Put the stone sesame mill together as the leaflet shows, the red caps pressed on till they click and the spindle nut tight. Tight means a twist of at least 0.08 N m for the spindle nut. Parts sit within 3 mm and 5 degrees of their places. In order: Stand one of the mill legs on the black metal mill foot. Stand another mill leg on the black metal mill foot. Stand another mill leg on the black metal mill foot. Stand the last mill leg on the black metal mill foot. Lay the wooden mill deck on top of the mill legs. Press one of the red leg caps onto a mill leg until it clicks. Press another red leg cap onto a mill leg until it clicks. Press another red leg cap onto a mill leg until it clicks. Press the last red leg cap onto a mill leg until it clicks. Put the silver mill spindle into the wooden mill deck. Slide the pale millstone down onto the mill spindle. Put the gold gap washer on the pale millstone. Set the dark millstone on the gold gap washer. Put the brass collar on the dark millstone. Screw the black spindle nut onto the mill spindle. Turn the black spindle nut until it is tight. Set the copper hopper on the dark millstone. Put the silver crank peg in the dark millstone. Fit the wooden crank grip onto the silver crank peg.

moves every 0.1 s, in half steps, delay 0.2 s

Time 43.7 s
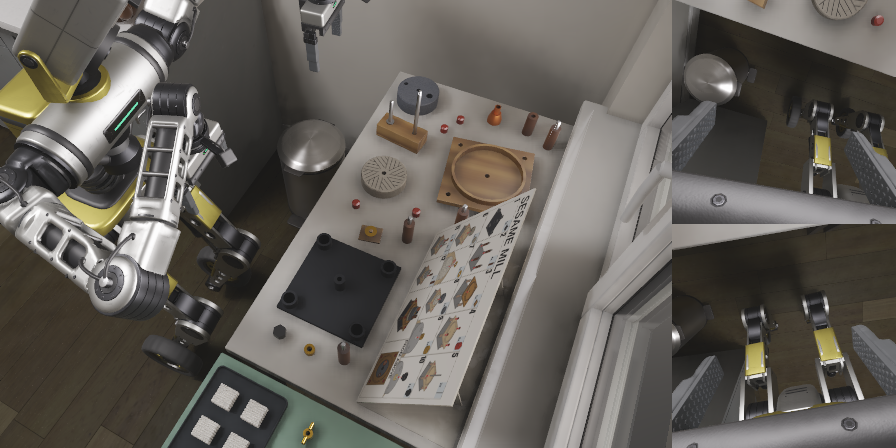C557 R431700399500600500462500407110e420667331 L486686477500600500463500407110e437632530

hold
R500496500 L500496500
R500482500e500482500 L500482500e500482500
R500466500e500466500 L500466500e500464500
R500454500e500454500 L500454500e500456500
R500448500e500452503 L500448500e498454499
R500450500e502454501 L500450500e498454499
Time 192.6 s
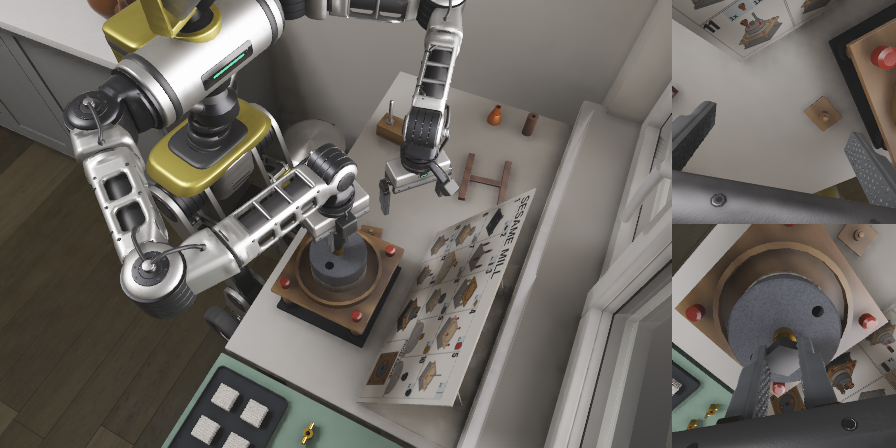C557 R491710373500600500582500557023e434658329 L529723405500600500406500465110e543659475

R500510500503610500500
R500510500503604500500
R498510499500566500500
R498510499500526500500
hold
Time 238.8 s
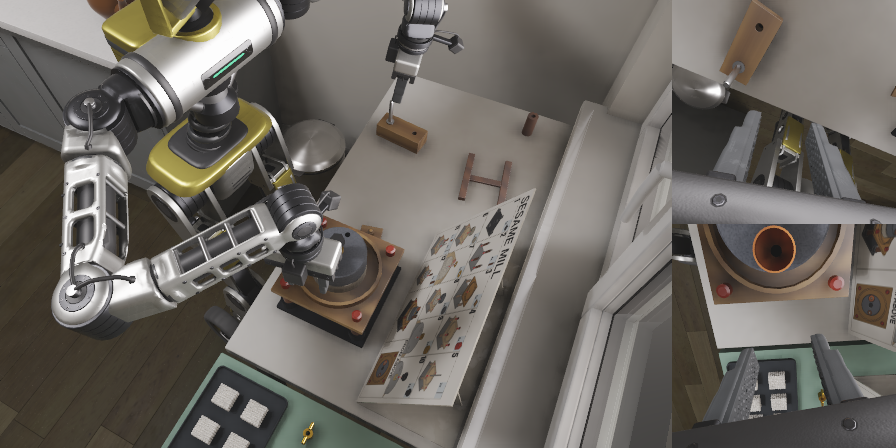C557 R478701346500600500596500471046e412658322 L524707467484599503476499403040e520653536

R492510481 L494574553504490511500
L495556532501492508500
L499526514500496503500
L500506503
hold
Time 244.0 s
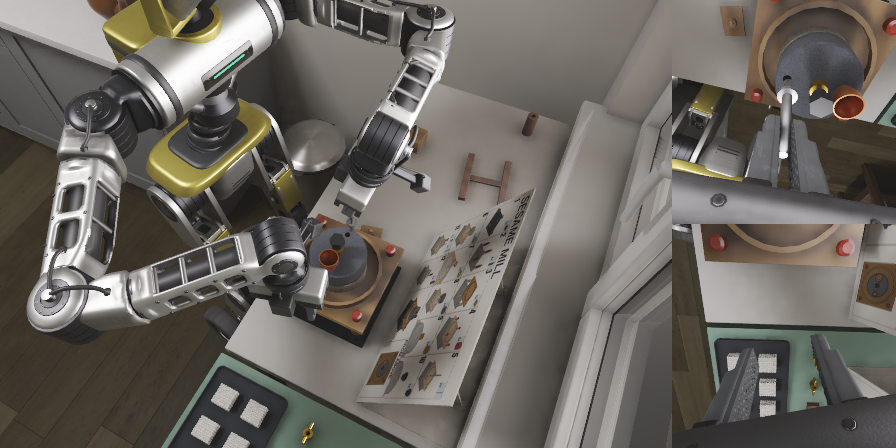C557 R474703337500600500598500479046e405660321 L497695382477597511457500410009e532651443

L499520502
L500520500
L500522500e500504500
L500524500
L500524500
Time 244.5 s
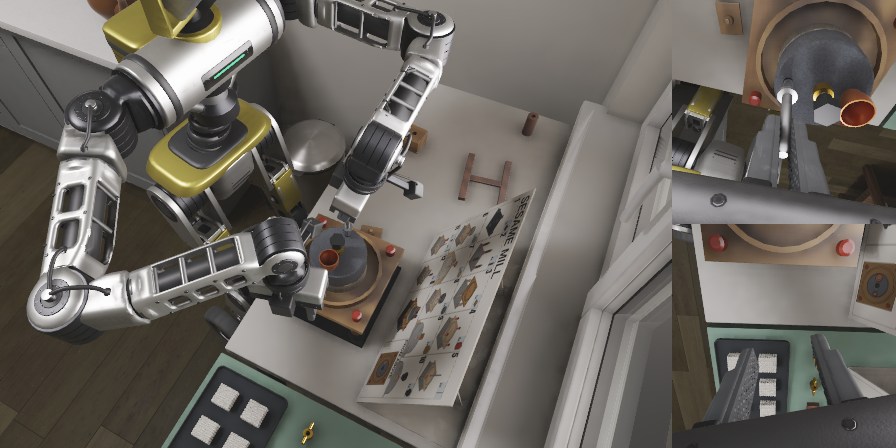C557 R474703337500600500598500479046e405660321 L495700383477597511457500410009e533655444

L500524500
L500514500
hold
hold
L500500500500500500515
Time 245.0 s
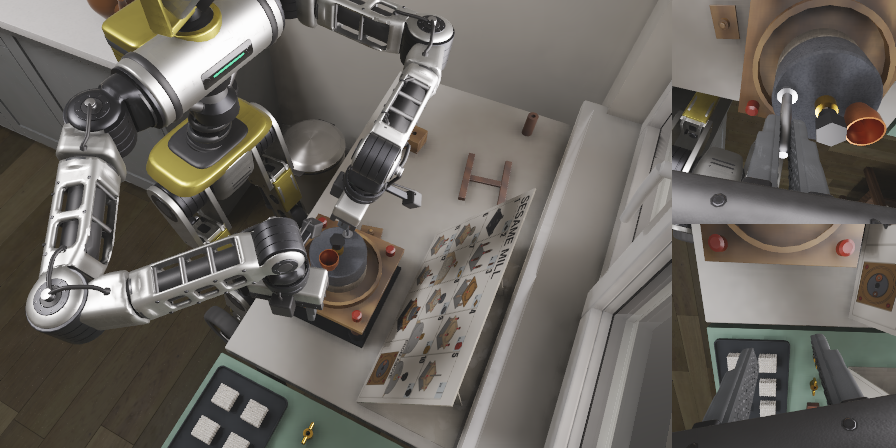C557 R474703337499600500598500479046e405659321 L495706383477597511456500410009e533657444

hold
hold
hold
L500486500
L500458500
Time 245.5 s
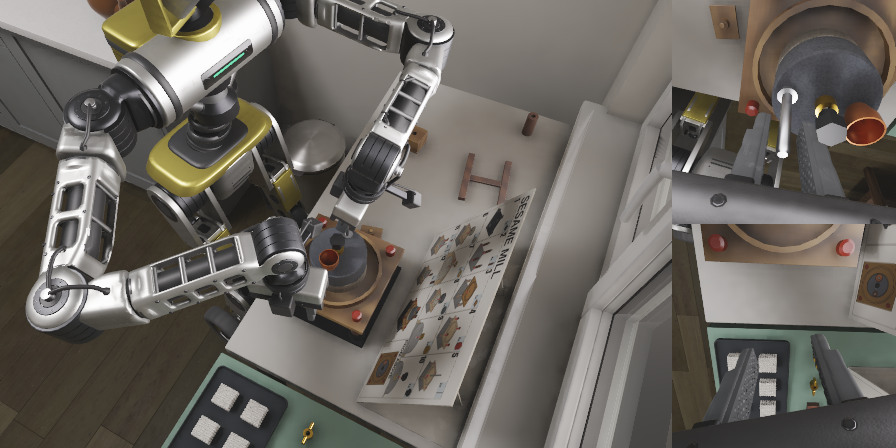C557 R474703337500600500598500479046e405659321 L495706383477597511456500410024e533657444

L506438505500504500500
L518430516500510500500
L540444534500518500530
L564470555500524500500
L580490570502524501500e532484573
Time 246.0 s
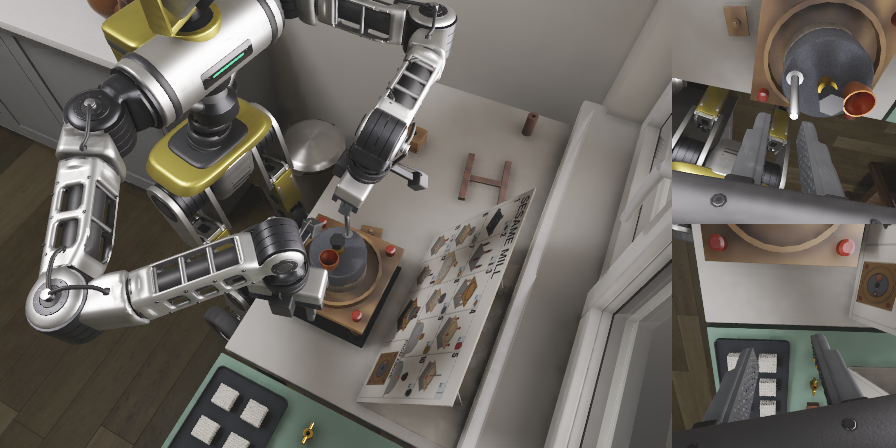C557 R474703337500600500598500479046e405659321 L498693385477597512452500412024e533651445

L583498575502524501500e528474575
L583500575500524500500e522472578
L582500574501524498500e516476576
L584500574501526498500e511484570
L584500574500526500500e508488565
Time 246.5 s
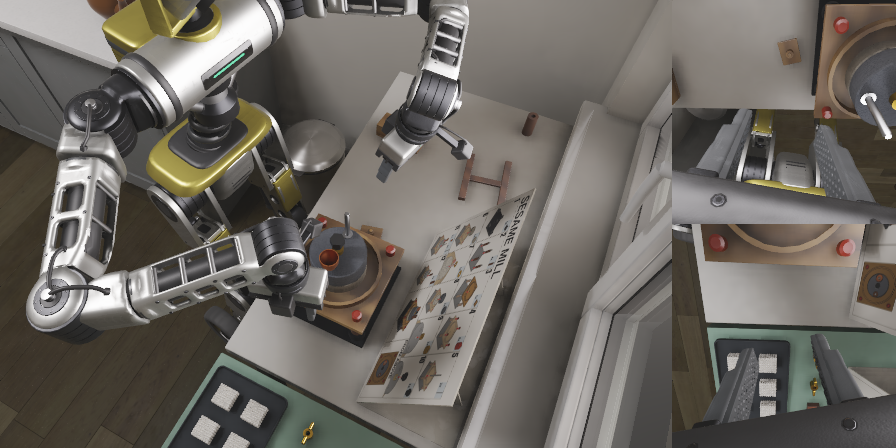C557 R474703337499600500598500479046e405659321 L517691402480597516435499424054e541646464

L584500574502524501500e504486566
L584500574501524498500e501490564
L583500573501524498500e497488559
L583500573501524498500e495486552
L583500573500524500500e495494549
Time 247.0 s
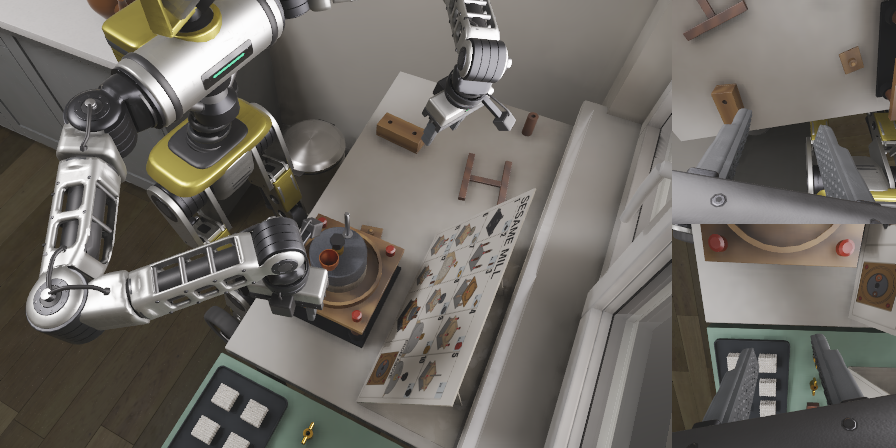C557 R474703337500600500598500479046e405659321 L542691424485597521418499443054e543642482

L584500574500526500500e494502546
L584500574501526498500
L584500574501524498500
L583500573501524498500
L584500571501526498500
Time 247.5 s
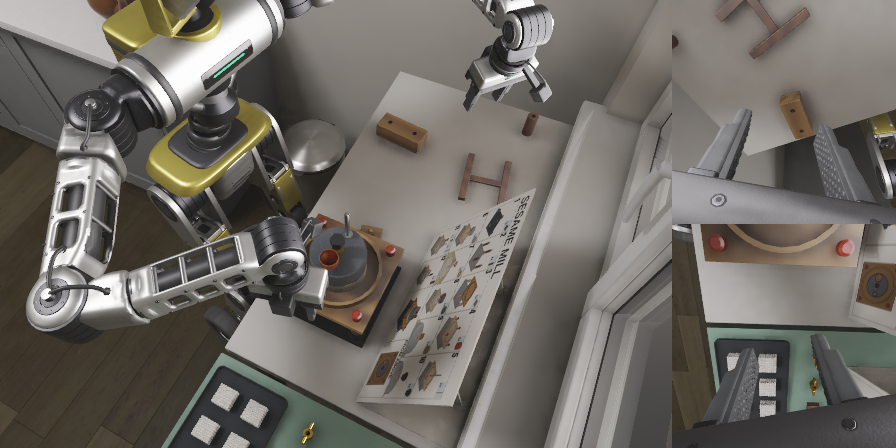C557 R474703337500600500598500479046e405659321 L565691444490597524407499463054e541641496

L584500571500526500500
L586500572500524500500e497494508
L586502572501524498500
L584500571501526498500
L581512569501528498500
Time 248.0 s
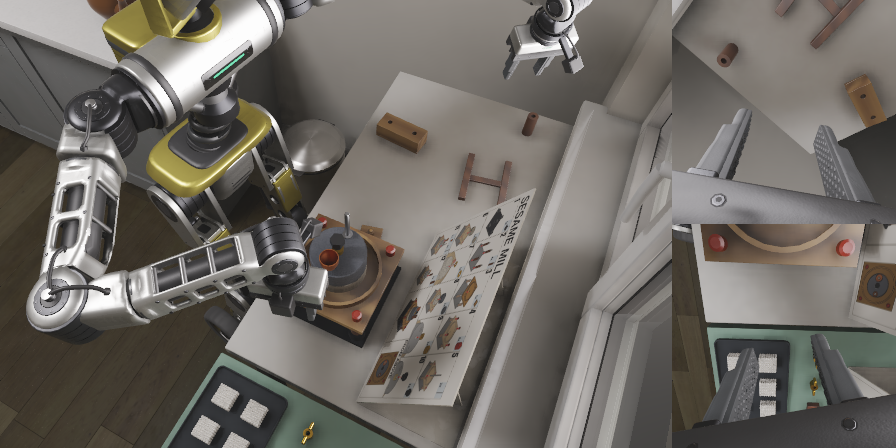C557 R474703337499600500598500479046e405659321 L589691464495597525401499485054e540642501

L579528565500530497500
L568554553500530497500
L548582535501532498500
L529600518501530498500
L513608505500528497500
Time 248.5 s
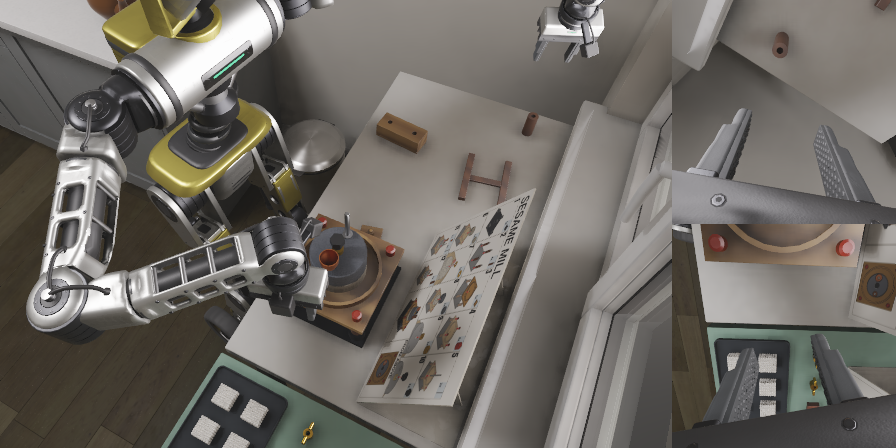C557 R474703337500600500598500479046e405659321 L608699481502597525401499511054e541645497

L504610498498526499500
L501610496500524500500
L501604496500522500500
L501592498498520499500
L501564498498516499500e497522490
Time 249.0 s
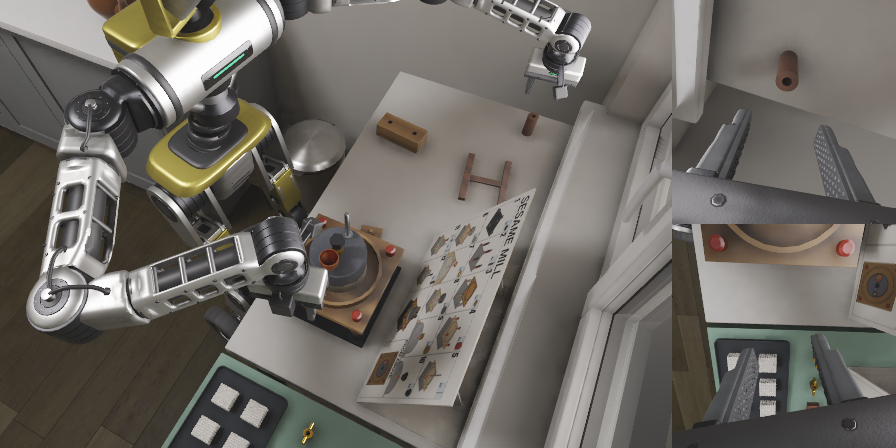C557 R474703337500600500598500479046e405659321 L611726483508597525406499534054e542658497

L500530500
hold
hold
hold
L500520500
L500542500
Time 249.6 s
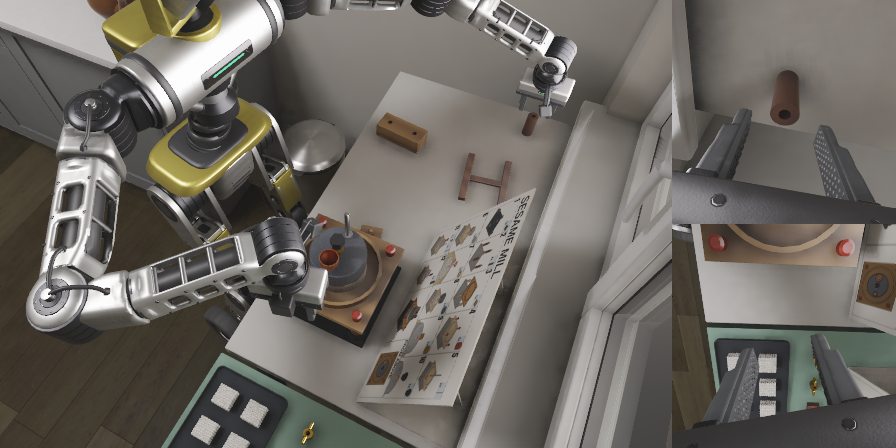C557 R474703337500600500598500479046e405659321 L611740483511597523410500544054e541664495

L501544498
L502530501
L500516500
hold
hold
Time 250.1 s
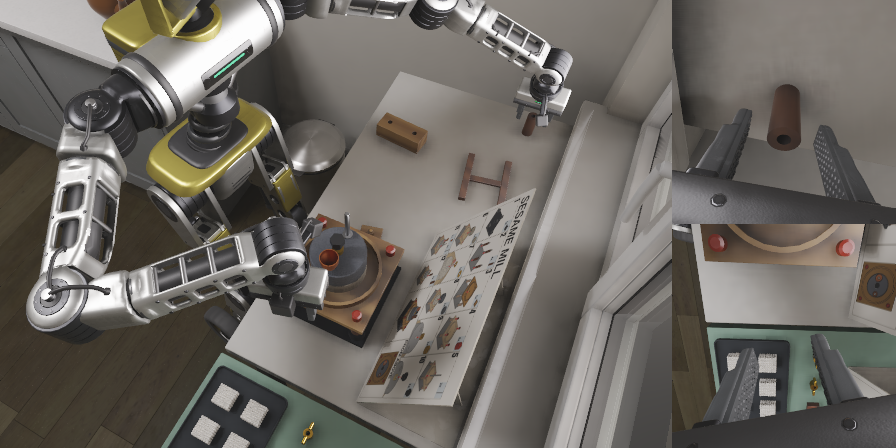C557 R474703337499600500598500479046e405659321 L611748483511597523410500544054e541669490

L500500500500500500460
L500500500500500500460
L500500500500500500460
L500500500500500500490
L500500500500500500490
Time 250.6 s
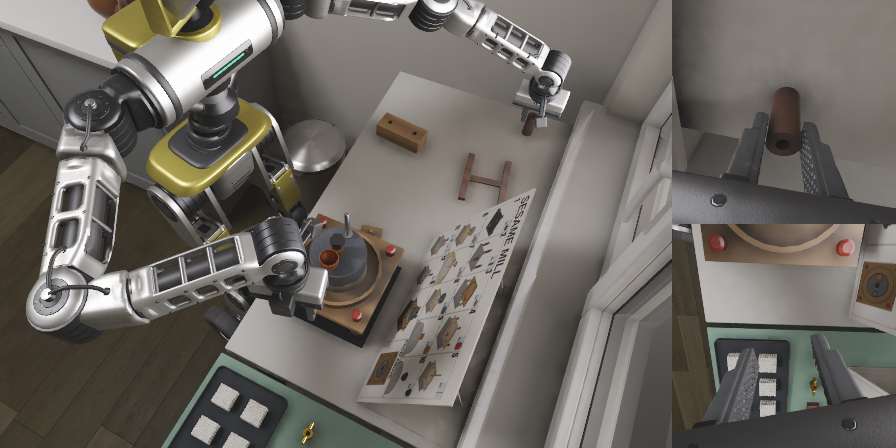C557 R474703337500600500598500479046e405659321 L611748483511597523410500544028e541669490

L500500500500500500490
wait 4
L495466496500492500500
L487436490500482500500
L463428469500474500500
L440438447500468500500
L427446438502464501500e497462526
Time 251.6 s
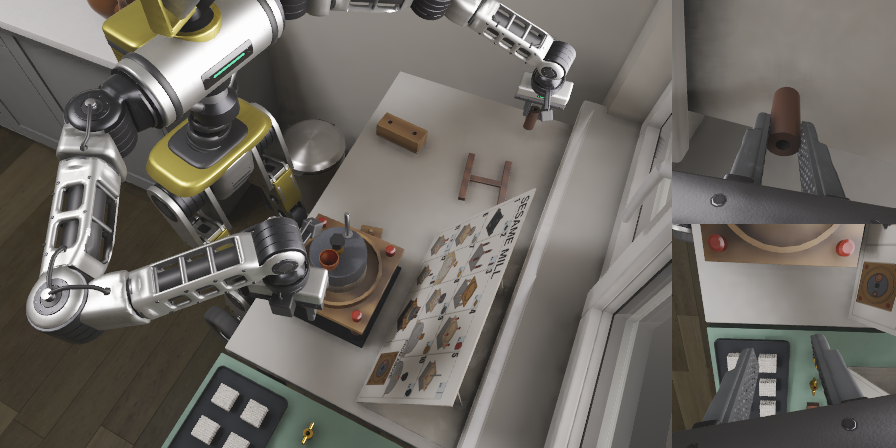C557 R474703337500600500598500479046e405659321 L609740481509597524407500536024e541665494

L422452434500464503500e499466512
L422454431499464502500
L422454431499464502500
L422454431500464503500
L422454428500466503500
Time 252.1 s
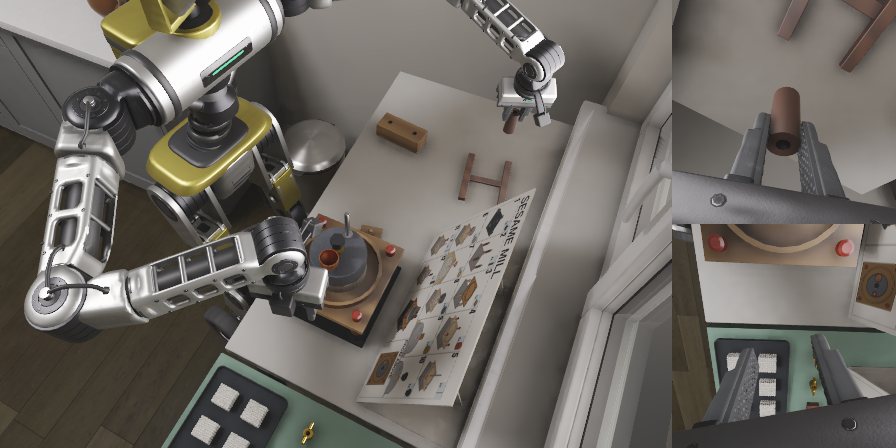C557 R474703337500600500598500479046e405658321 L591727465502597526400501507024e541655501

L422454428500466500500
Re498500499 L422454428500464500500e507482475
L422454428499464502500e506482469
L422454428499466502500e505480468
L422452428499466502500
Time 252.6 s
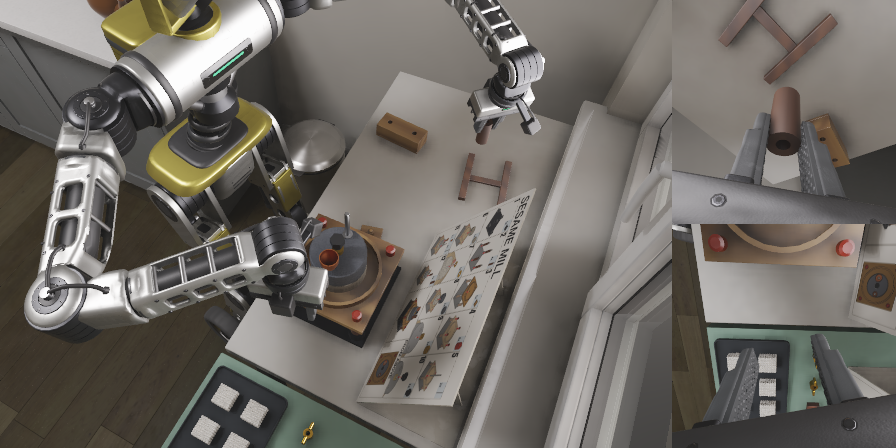C557 R474703337500600500598500479046e405658321 L568713445493597525404501471024e542652497

L422452428500464503500
L423454430500464503500
L423454430499464502500
L422454431500466500500
L422454431500466500500e496474446
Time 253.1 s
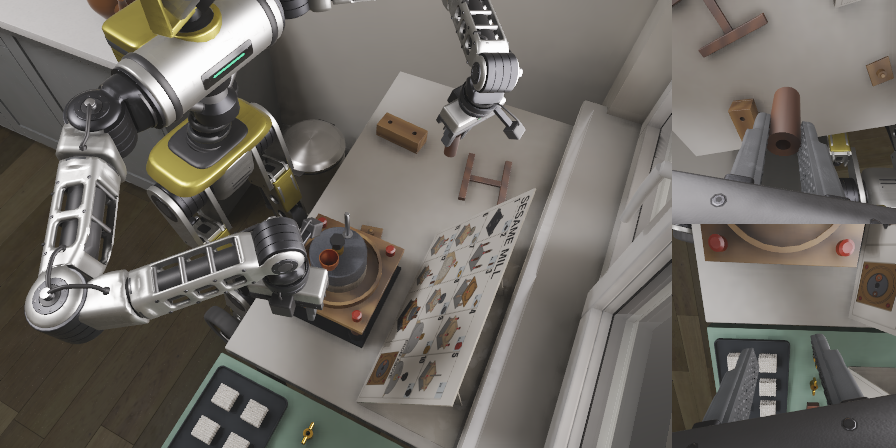C557 R474703337500600500598500479046e405659321 L549701428486596522417500445024e543647486

L423454430499464502500e494470447
L424454428499464502500
L425454431500466500500
L425454431500466500500
L423452430499464502500
